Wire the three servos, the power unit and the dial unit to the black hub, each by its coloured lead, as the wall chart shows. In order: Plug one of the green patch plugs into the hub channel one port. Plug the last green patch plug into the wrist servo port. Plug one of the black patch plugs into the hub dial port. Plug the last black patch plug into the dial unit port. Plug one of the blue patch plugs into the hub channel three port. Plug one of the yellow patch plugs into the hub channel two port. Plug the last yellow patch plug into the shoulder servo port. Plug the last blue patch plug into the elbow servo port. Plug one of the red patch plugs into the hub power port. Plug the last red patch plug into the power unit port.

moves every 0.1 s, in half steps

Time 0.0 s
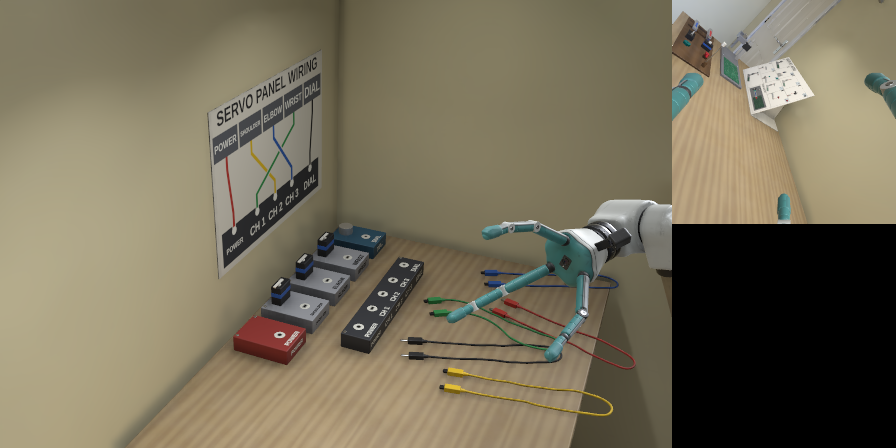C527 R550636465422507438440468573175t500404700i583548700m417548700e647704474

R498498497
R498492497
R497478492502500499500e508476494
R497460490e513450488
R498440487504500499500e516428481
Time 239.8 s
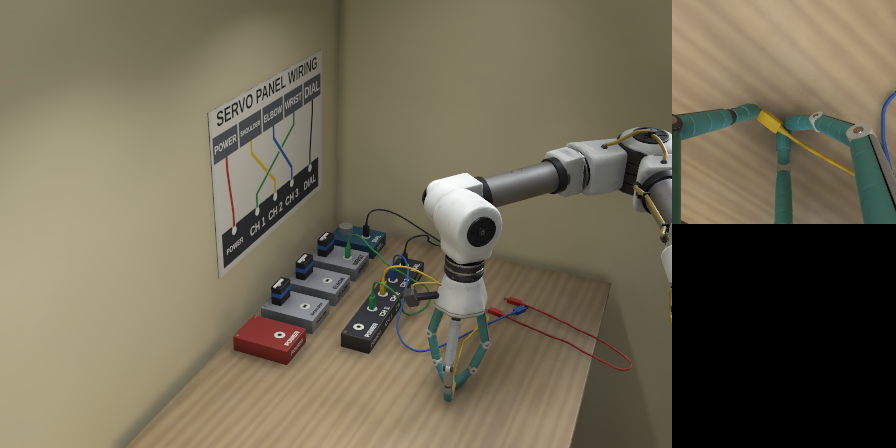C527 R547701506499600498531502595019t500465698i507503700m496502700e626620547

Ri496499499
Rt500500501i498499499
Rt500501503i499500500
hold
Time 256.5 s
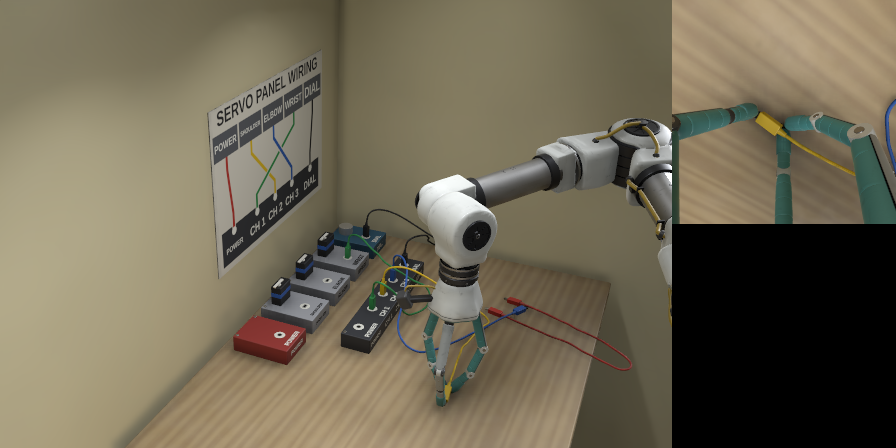C527 R544701503499600499537501593023t500463699i506504699m493504699e622616547

R502500499496500501500t500501501i502501500m499502500
R503496500485500506500t500502501i503501500
R504492505471500511500t500503501i504501501m499502501
R506490508462500516500
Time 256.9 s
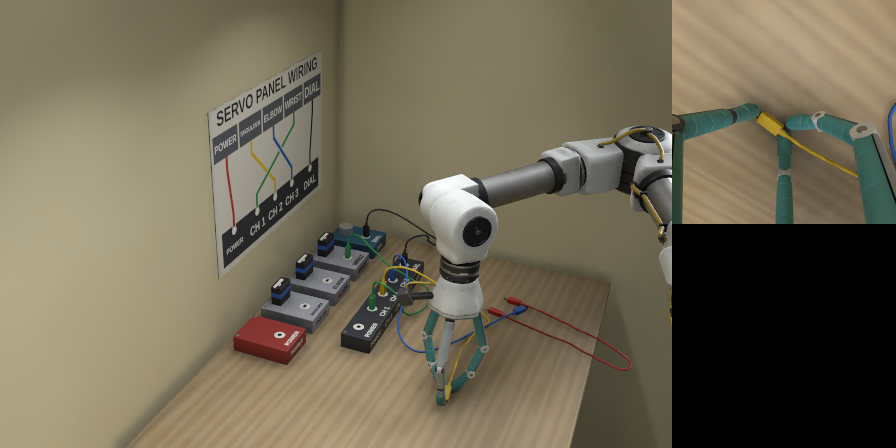C527 R544701503497600492537508592024t500465700i509505699m492506699e627622547

R507490510456500517500t500501500i500500501m500500501
R507494510456500517500t500499500i498499500m501499500
R504496509456500517500t500498499e571604478
R504498509457500519500m501499499e563588474
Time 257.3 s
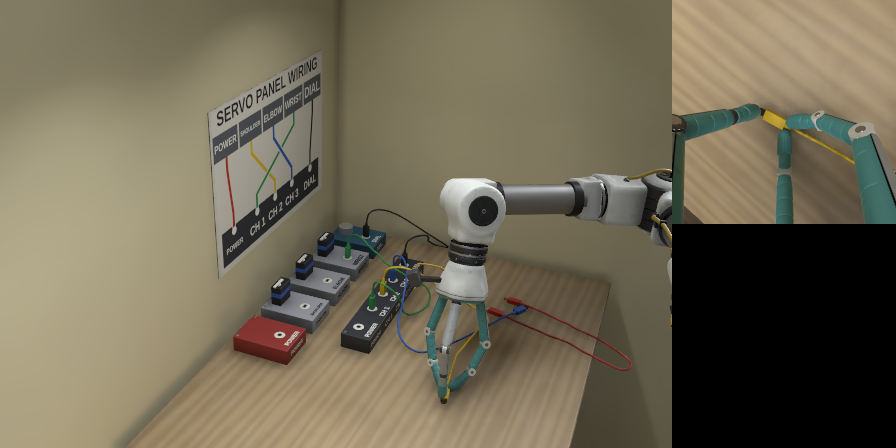C527 R544699504487594468535534587023t500465700i508504700m492505700e640641545

R504500509457500519500
R506502508456500517500
R506504508456500517500
R505504506456500517500
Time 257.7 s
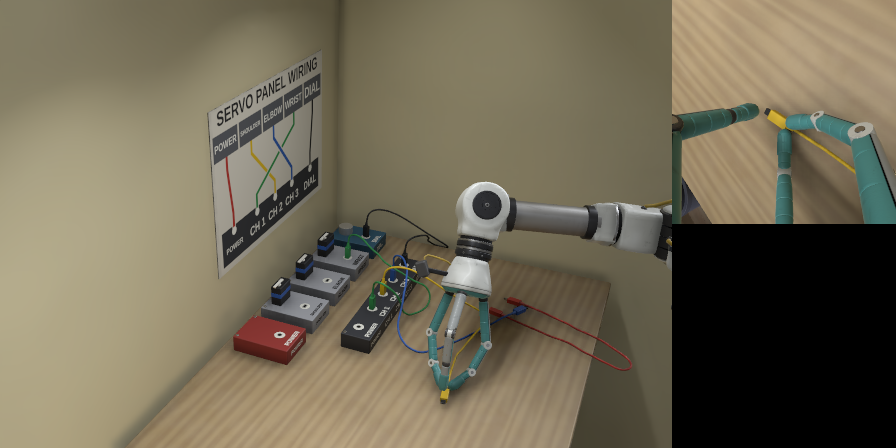C527 R544699504479582446530558576023t500464699i508504700m493505699e648653541

R505506506456500517500
R505506506457500519500
R505506506459500518500e515544479
R502502503471500514500e509530486
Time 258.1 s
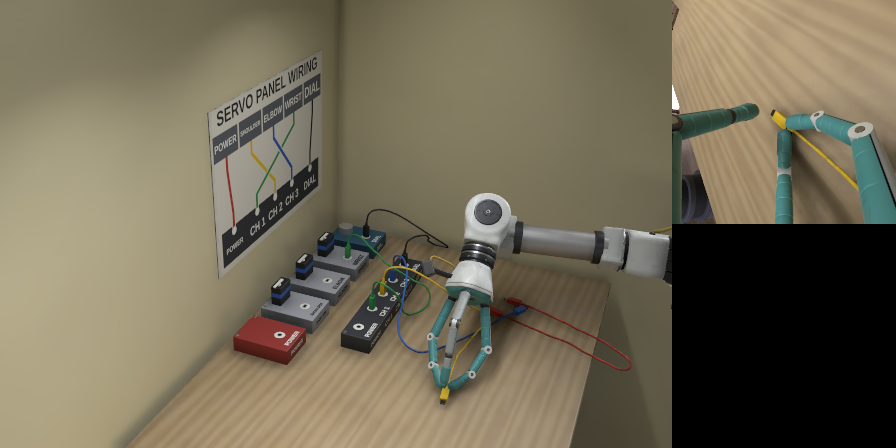C527 R544699504471564428524577559023t500464699i508504700m493505699e652662536

hold
hold
hold
R502498499
hold
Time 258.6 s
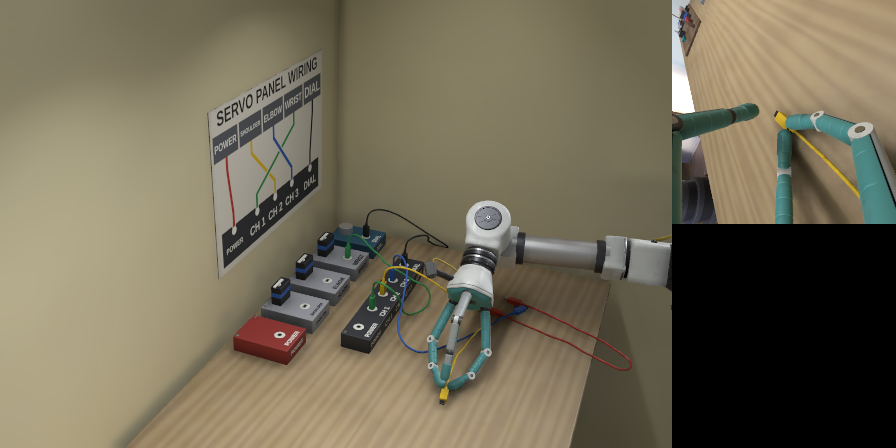C527 R544699504469557424521582553023t500464699i508504700m493505699e653664535

R502490496509500496500
R500478493523498491500
R497470490535496487500
R496470488544496485500
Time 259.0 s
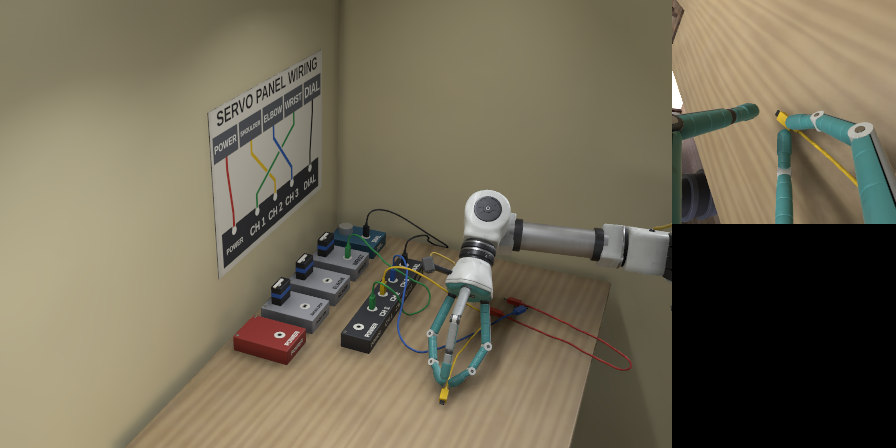C527 R544697504473567431524574563023t500464699i508504700m493505699e652660537

R498476487545496484500
R498482487545496484500
R498486487545496484500
R495488486545496484500
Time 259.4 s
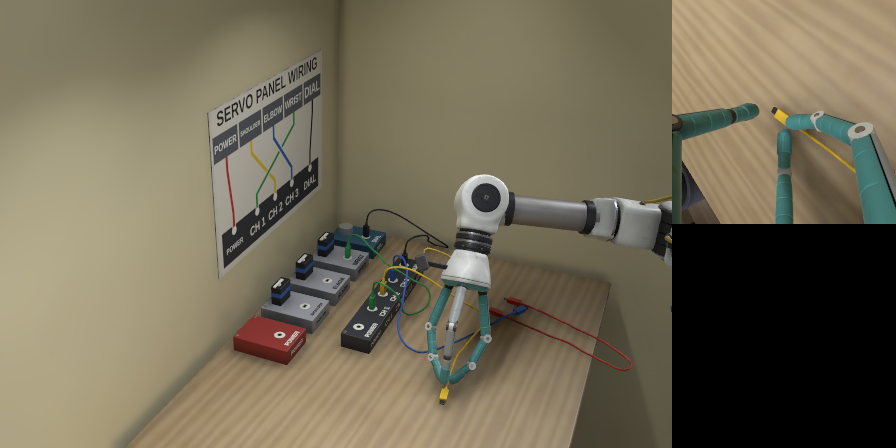C527 R544696503481585450528553580023t500464699i508504700m493505699e647650542

R495490486545496484500
R495492486545496484500
R497494485545496484500
R495494484547496486500
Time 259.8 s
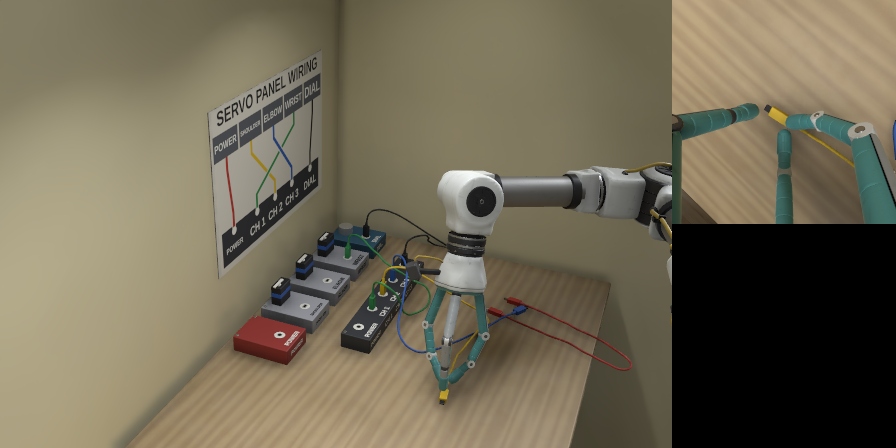C527 R544696503490596473530529591023t500464699i508504700m493505699e638636546

R495496484547496486500
R495496484545496484500
R496498488536498488500
R499498491522498493500
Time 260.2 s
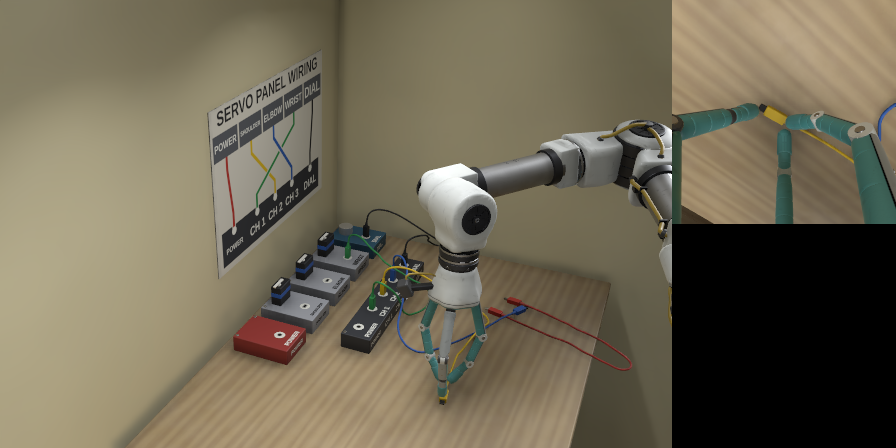C527 R543696503499600496530504595023t500464699i508504700m493505699e624617547

hold
hold
hold
hold
Ri505504499m494503500
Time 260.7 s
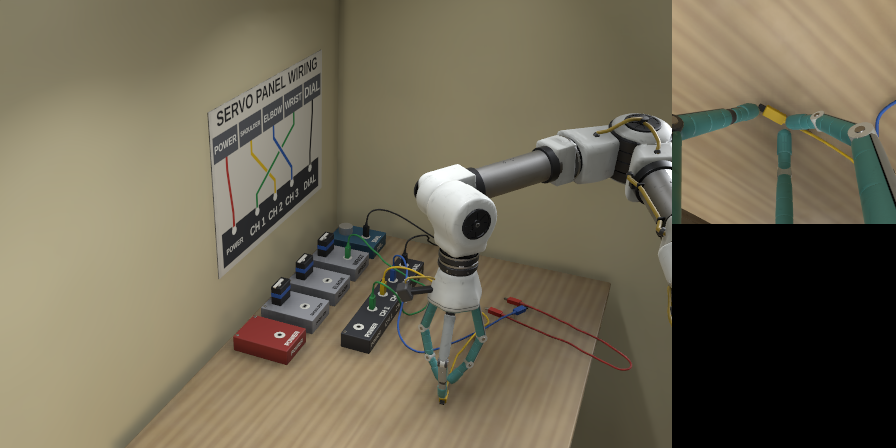C527 R543696503499600499529502596023t500464699i508504700m493505699e622614546

hold
hold
hold
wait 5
R501508502
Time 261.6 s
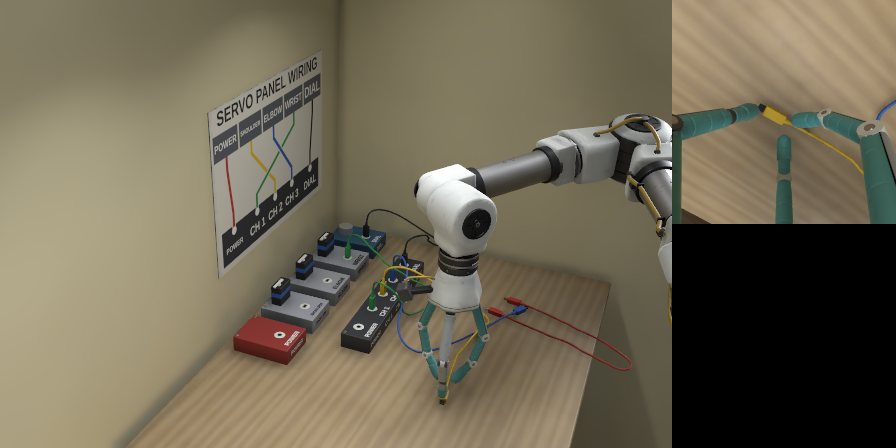C527 R543696503499600498529502596031t500464699i513508699m487508699e622615546

R502518503
R504524505
R502522503
R501516502
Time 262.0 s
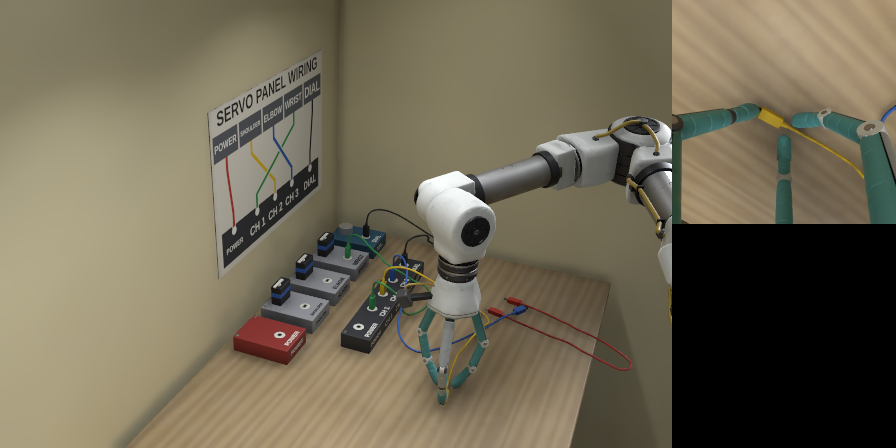C527 R544700504499600498529502596031t500464699i513508699m487508699e622616547

R500512500
hold
R502504499
Rt500502501
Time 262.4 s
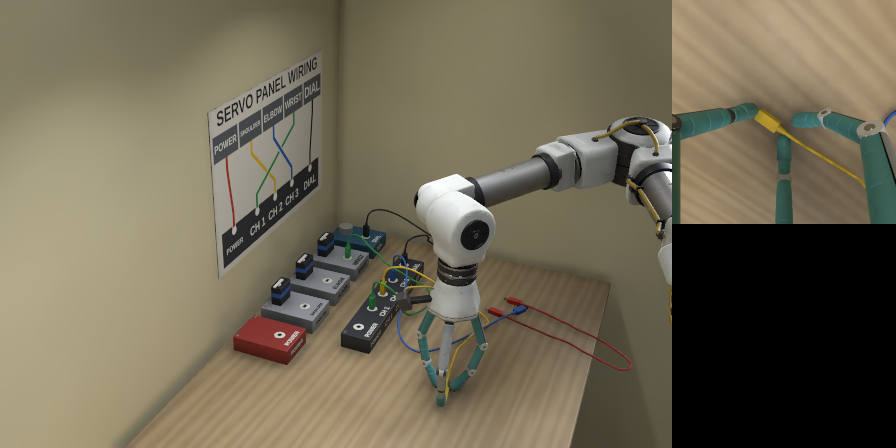C527 R543701504499600498529502596032t500463699i513508699m487508699e622616547

Rt500504501
Rt500505501m499500501
R502500499502500499500t500506500
hold
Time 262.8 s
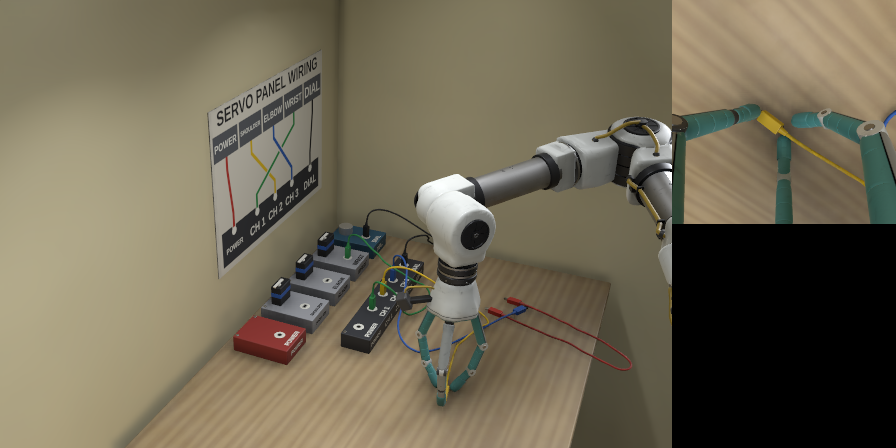C527 R543701503499600498529502596030t500466700i513508699m487508700e622616547

R502502499t500503498
Rt500499498m499501500
Rt500496498i492495500m511494499
Rt500492500m509495502
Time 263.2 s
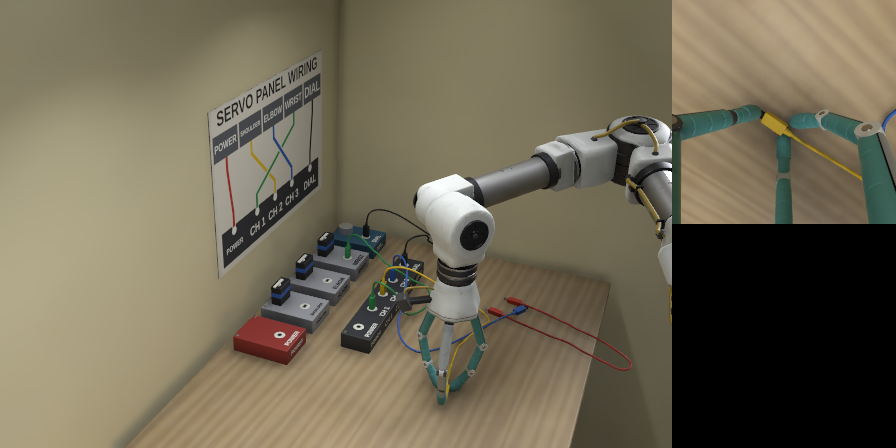C527 R544701504499600499529502596025t500465698i509506699m491505699e621615547

Rt500495501m509496502
Rt500499502i495497500m509496501
Rt500502501i499499500m509496499
Rt500503500m508496497
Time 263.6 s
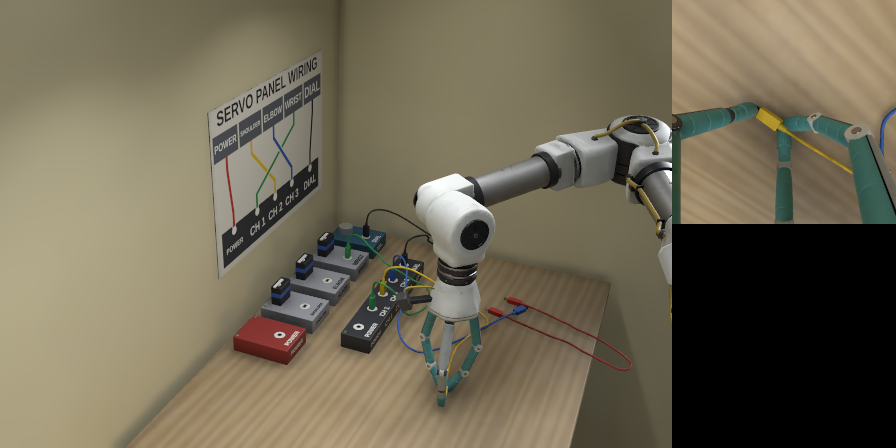C527 R544701504499600499529501596018t500462700i506503700m499501700e621615547

Ri500501500m502499497
Rt500504500m496503498
Rt500505500m495503498
Rt500505500m498502500
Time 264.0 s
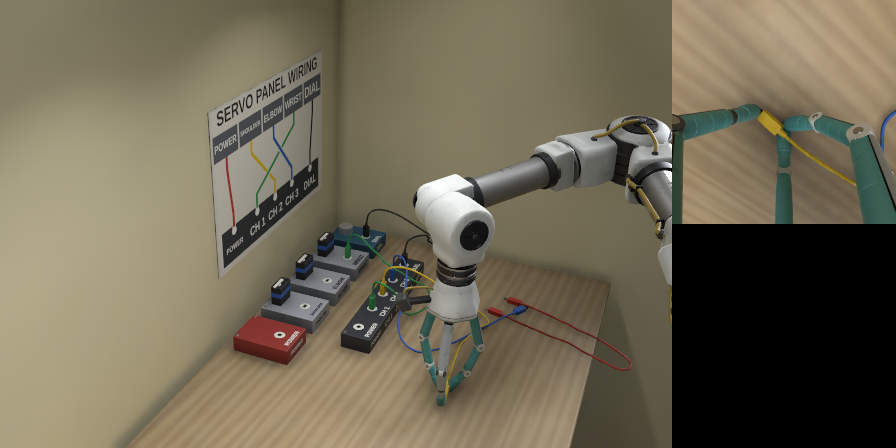C527 R543701504499600499529502596019t500466700i506503699m494504698e621615547

Ri498500500m500500501
Rt500501500m501499502
Rt500498500
Rt500495500
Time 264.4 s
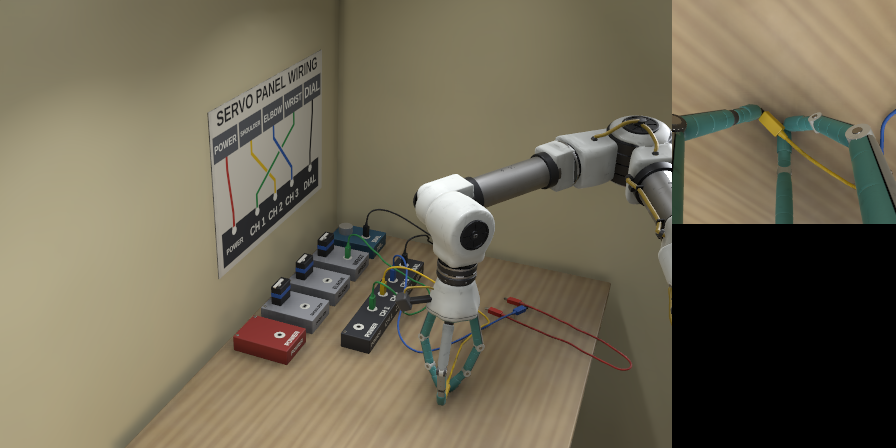C527 R543701504499600499529502596019t500466699i506503700m494504700e621615547

R502500499497500500500t500493500i499500500m501498500
R504498502485500503500t500496500m501498499
R506494508471500508500t500501500i500500499
R507492512461502514500t500503500m501498499
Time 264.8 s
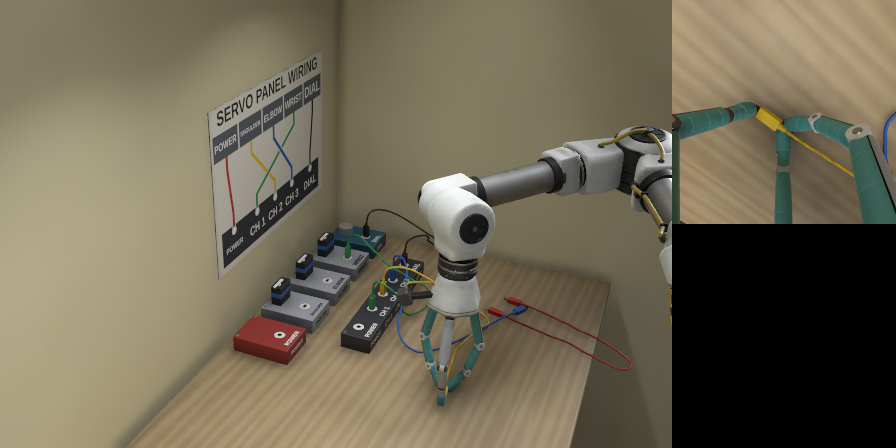C527 R544700504497599490529511595020t500462700i505503699m495502699e625620547

R507490512456502515500t500503500m500501500
R505494511455502516500
R504496509455504516500e569596482
R504498509455504516500
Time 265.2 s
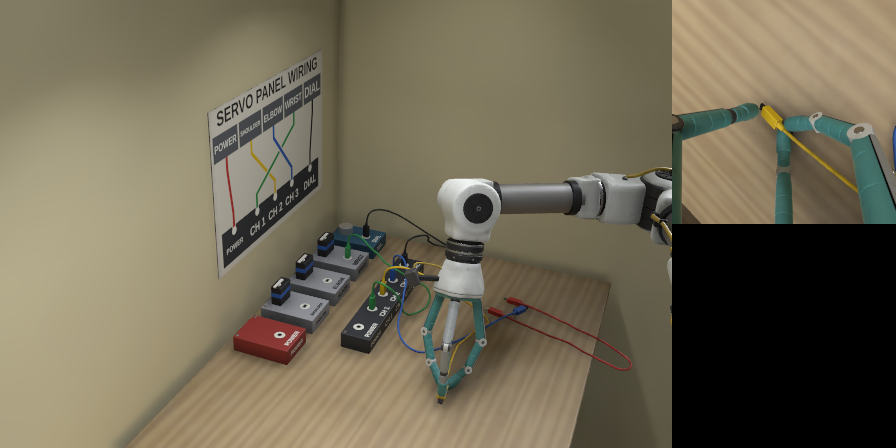C527 R544699504488593465528537589020t500464700i506503699m495503699e639638546

R507500510455506516500
R506502508455506516500
R506504508455506516500
R506504508455506516500
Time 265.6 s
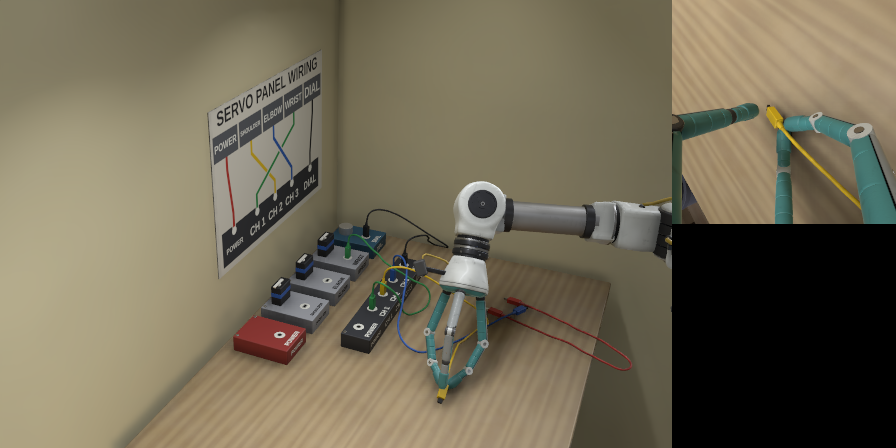C527 R544699505479580443527560575020t500464700i506503699m495503699e647651541

R505504506455504516500
R505504506456506517500e525550477
R504504505459504515500e519546479
R502504503471504511500
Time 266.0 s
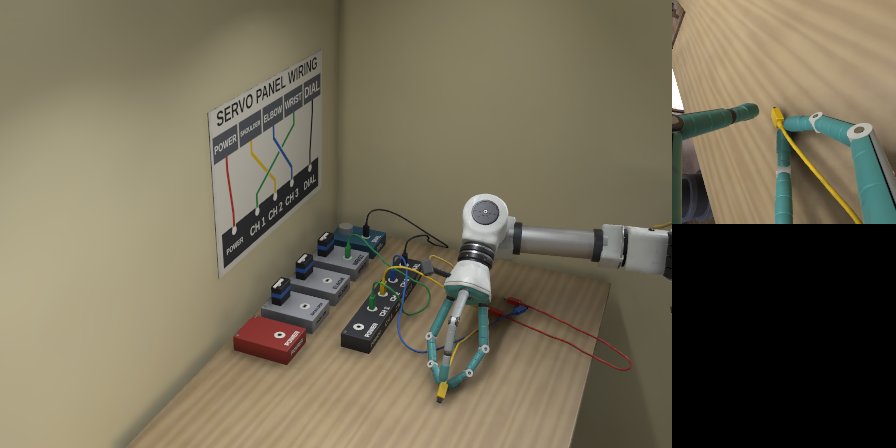C527 R544699505471562427522579557020t500464700i506503699m495503699e652659537

R503500500483502507500
R502498499
hold
hold
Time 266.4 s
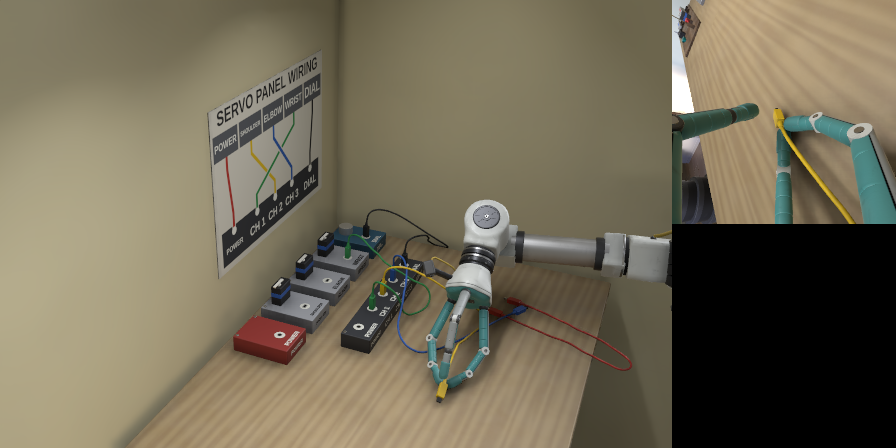C527 R544699505469557424521582553020t500464700i506503699m495503699e653662536

hold
Rt500508500i502501500m498501500
Rt500506501
Rt500506501
Rt500507500
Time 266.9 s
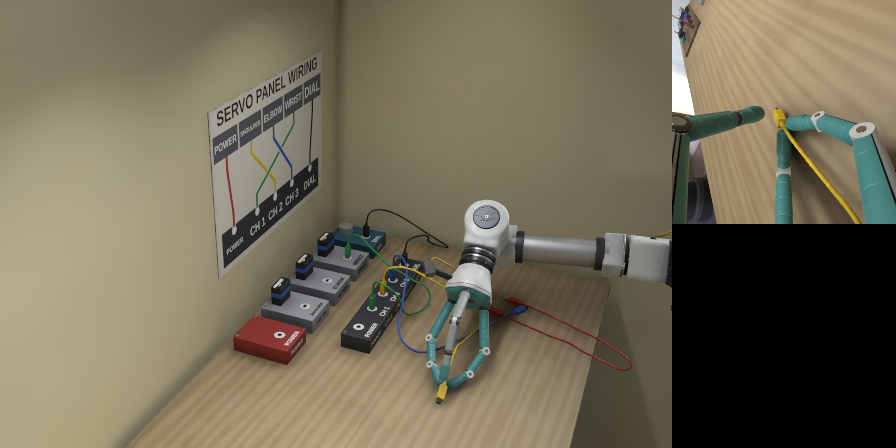C527 R544699505469557424521582553018t500471700i508504699m493504699e653662536

Rt500508500
Rt500508499
Rt500508499
Rt500508499
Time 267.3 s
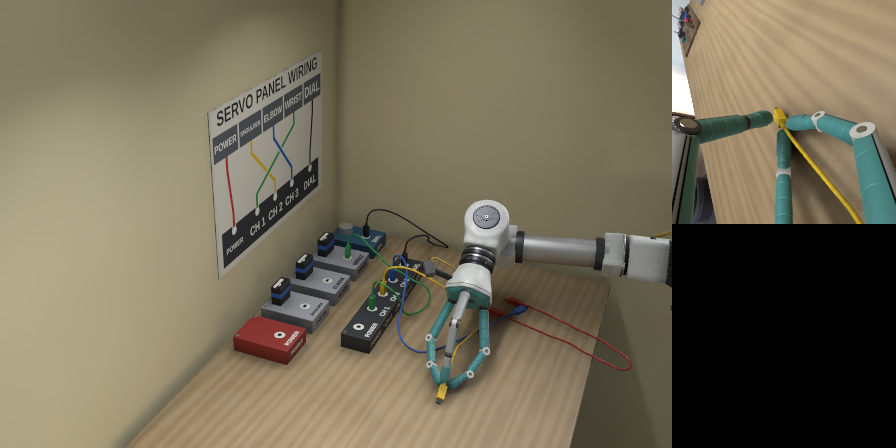C527 R544699505469557424521582553012t500480700i508505699m493504699e653662536

hold
hold
hold
Rt500507500i495497499m505498499
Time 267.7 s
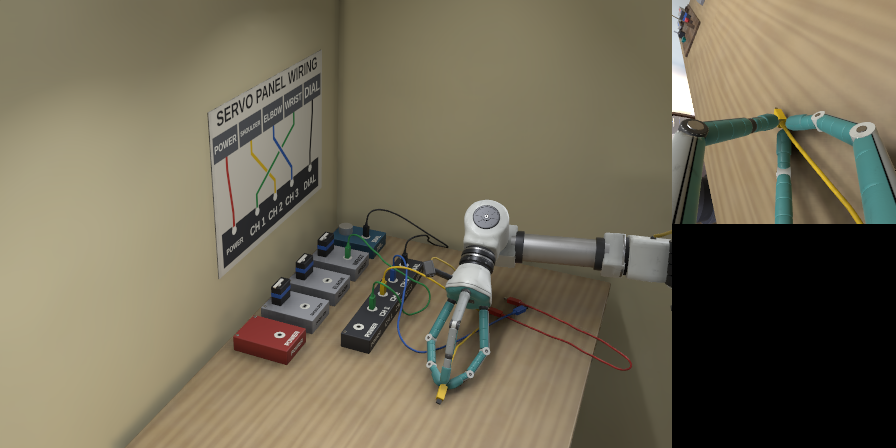C527 R544699505469557424521582553007t500487699i508504699m493504699e653662536

hold
Rt500507499i495497498m505497498
Rt500507499i492496497m507496497
Rt500509498i489494496m510495496
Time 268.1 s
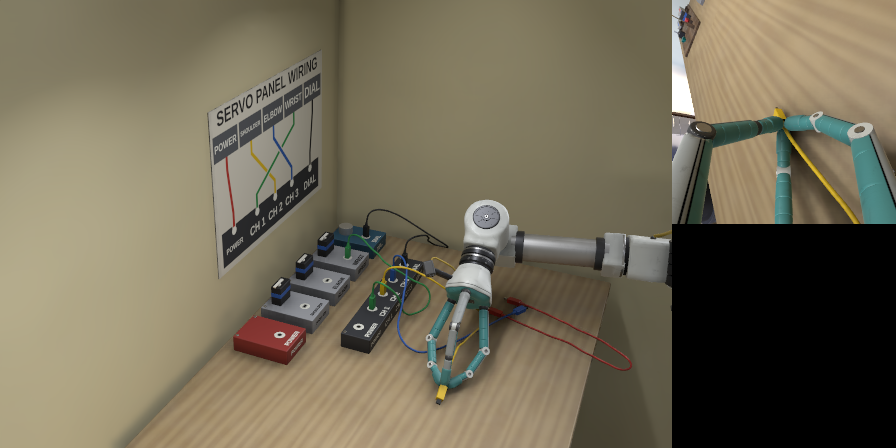C527 R544699505469557424521582553002t500493700i507504699m494503699e653662536

Rt500509498i488494495m511495495
Rt500511496m512494495
Rt500512495
Rt500513495
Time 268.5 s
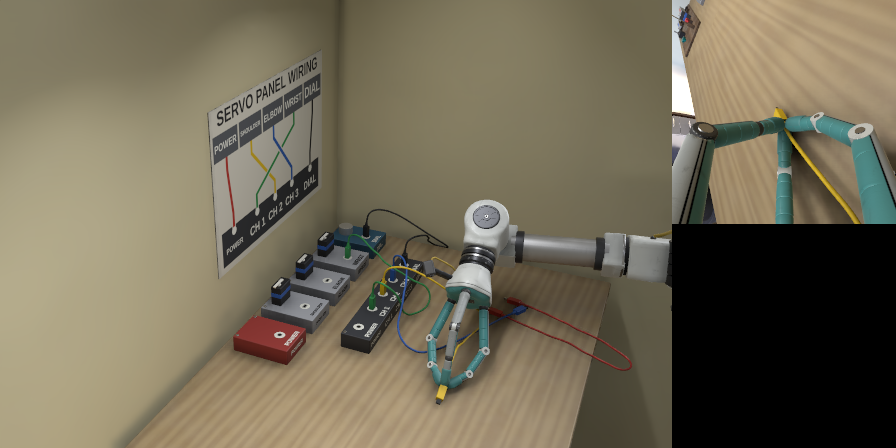C527 R544699505469557424521582553001t500495699i506505699m494505699e653662536

hold
hold
R500460500503516488500
R500420503506532478500
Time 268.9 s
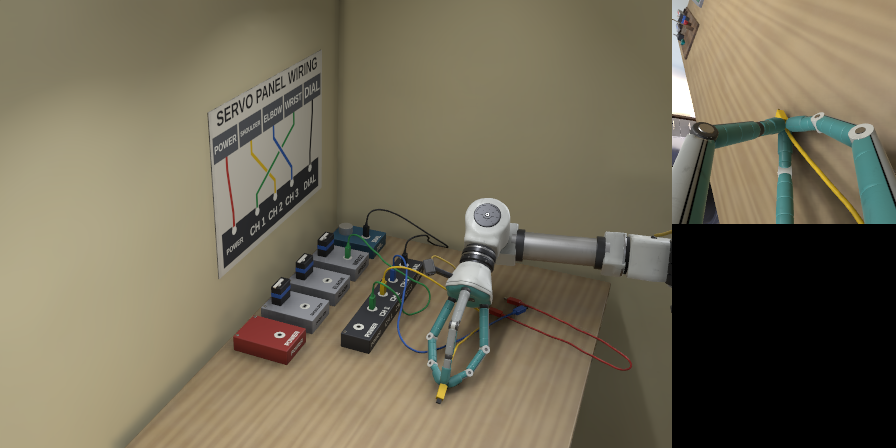C527 R544697505468559426525581553001t500495699i507505699m494505700e653662536

R496386505510546470500
R495374506511550467500
R488374511511554465500
R481378519510556463500
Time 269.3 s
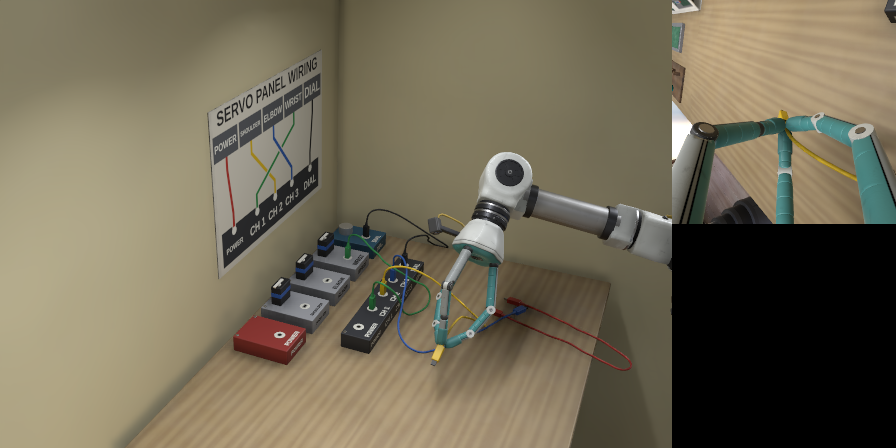C527 R542678508461570440553571547001t500495699i507505699m494505700e654657537

R465388533511562460500
R447400549512564459500
R425418567513568456500
R410436580514570455500
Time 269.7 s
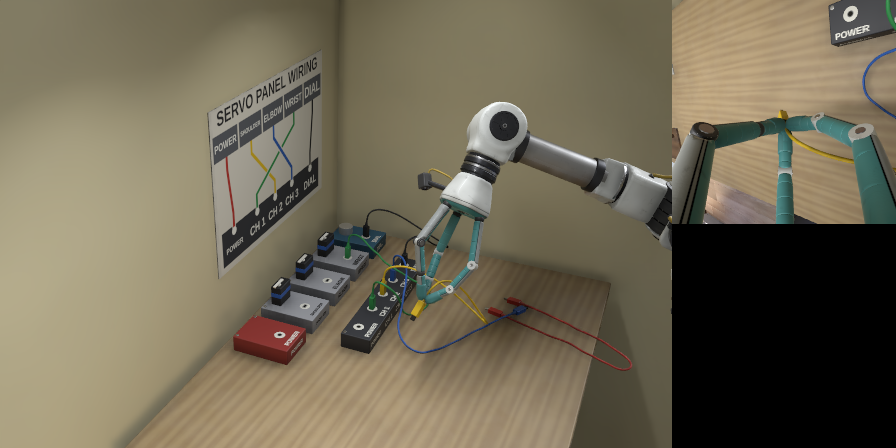C527 R533664518461582459581552526001t500495699i507505699m494505700e645643543

R399448589514572455500
R391458592517570455500
R386470591515568457500e361360500
R380486587517566458500
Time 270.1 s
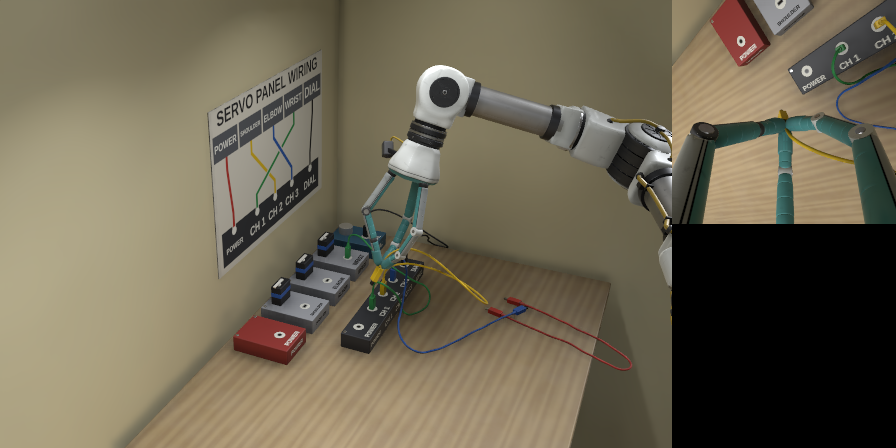C527 R516659535472593479596528495001t500495699i507505699m494505700e626618547

R375506579514562462500
R373524573516558464500
R374538568514556465500
R380552563514552468500e308474434
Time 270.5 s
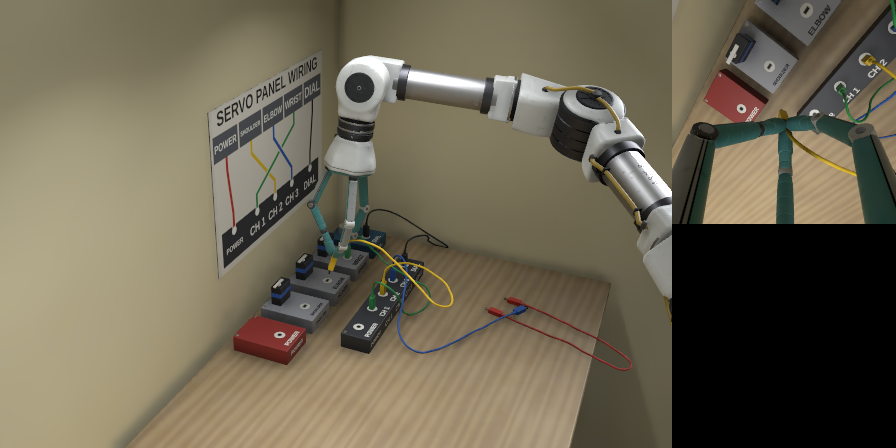C527 R497663548488599492593508465001t500495699i507505699m494505700e598601541

R402566549513546473500
R429580535510536480500
R460586519507526485500
R481582511506518491500
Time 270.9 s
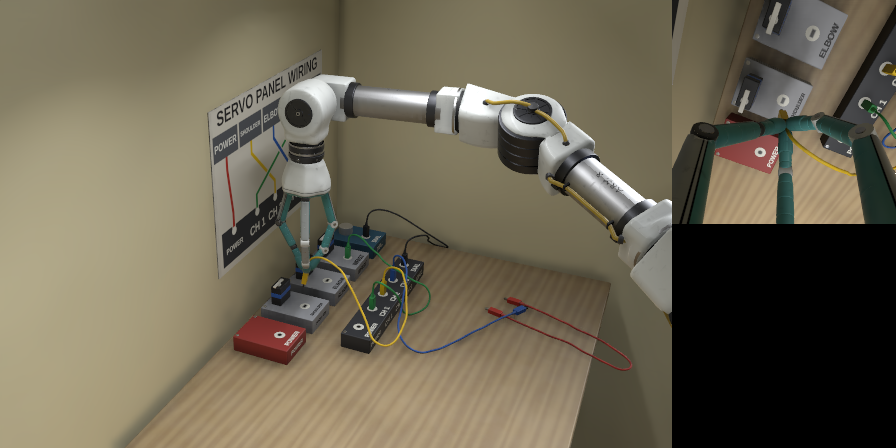C527 R485676554500600498585499447001t500495699i507505699m494505699e574603532

R494558505504512495500
R500530500503506498500
hold
R502500496
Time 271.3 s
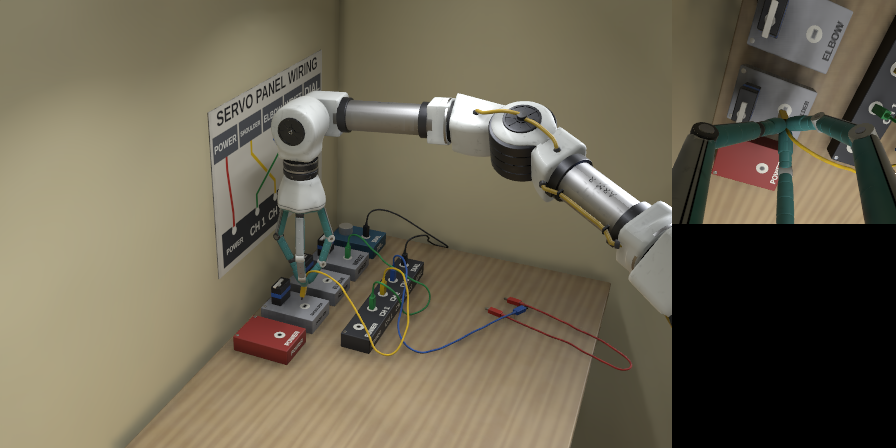C527 R485681555501600499583498444001t500495699i507505699m494505699e571605531

hold
hold
hold
R505502496500508500500
R508508494500516500500
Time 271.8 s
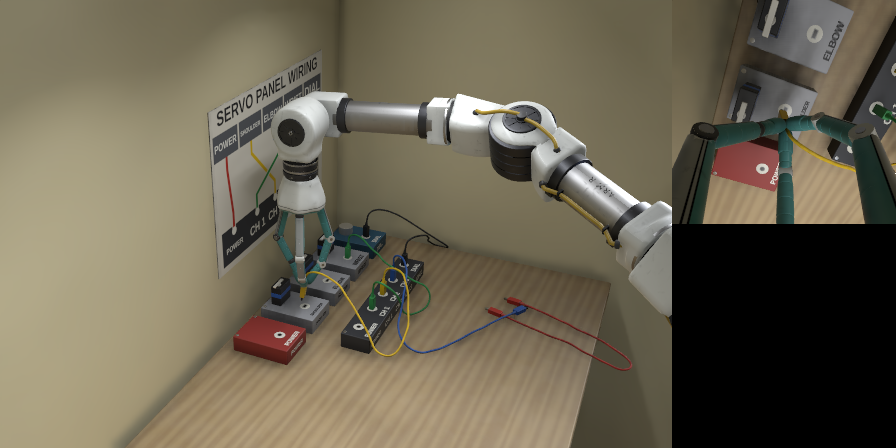C527 R485682555501600499583498444001t500495699i507505699m494505700e571605531

R510514493500524500500
R509514491500526500500
R507508492
hold
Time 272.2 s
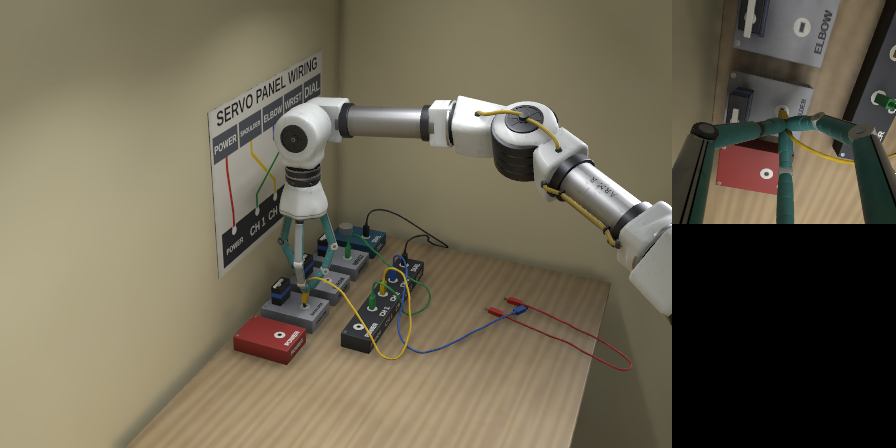C527 R486684554501600499574498433001t500495699i507505699m494505700e572606532

hold
R503498498
hold
hold
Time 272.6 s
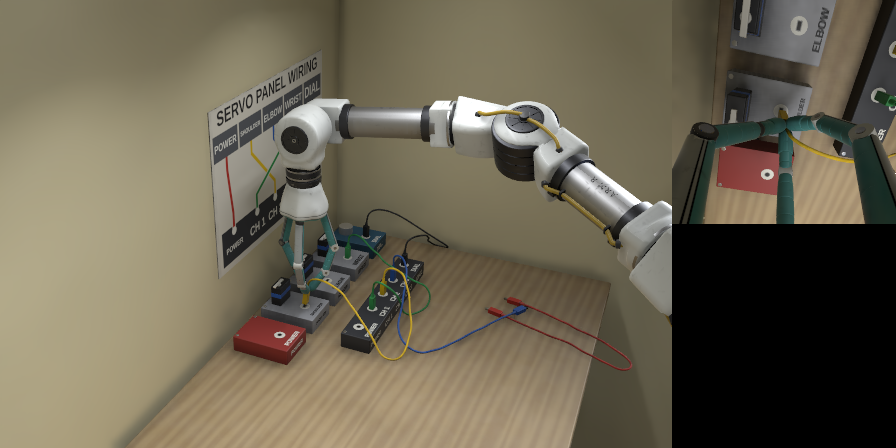C527 R486685554501600499574498432001t500495699i507505699m494505700e573606532

R502502496
R502506496
R500506500
R496506505
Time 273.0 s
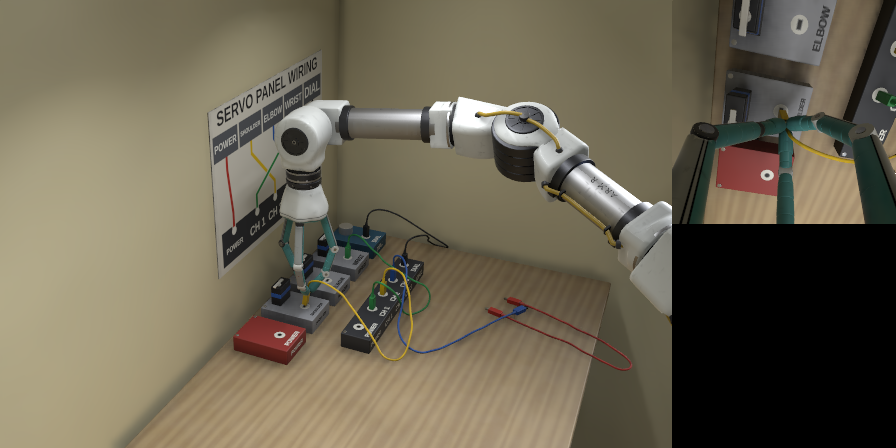C527 R486685554501600499574498432001t500496699i507505699m494505699e573606532

R495510506
R495516504
R498522501
R501526502t500500499i495495498m504495498
